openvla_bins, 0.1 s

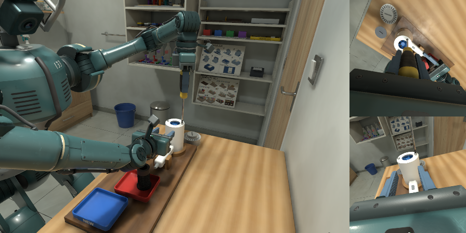R -36 55 705, 35 -23 91, 93 19 -31, 46. L 33 -101 723, -3 91 42, 8 42 -90, 29. Base. Camera 508, 3 -90 -43

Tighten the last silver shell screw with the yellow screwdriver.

128 128 128 128 128 128 107 128 128 128 127 168 146 43 128 128 128
